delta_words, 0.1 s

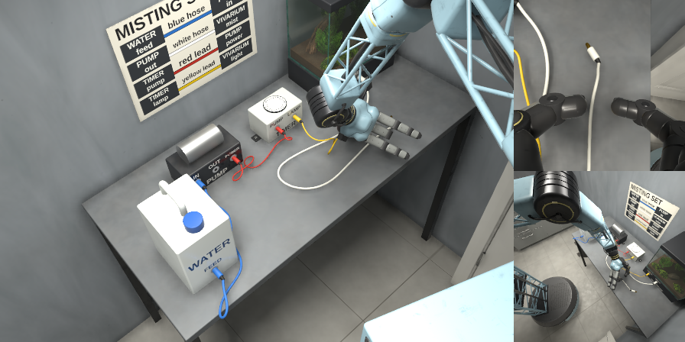R 241 1028 968, 52 74 42, 71 -10 -70, 27, tips 0 -26 158, 30 125 157, 0 24 160, -30 122 160. Camera 1106, -6 78 63, 100 8 0

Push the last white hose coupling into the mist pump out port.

R right 40 up 2 away 26 tipaway 2 ccw 2 tipright 4 close 1t500500500i500499501m500501500r500504496
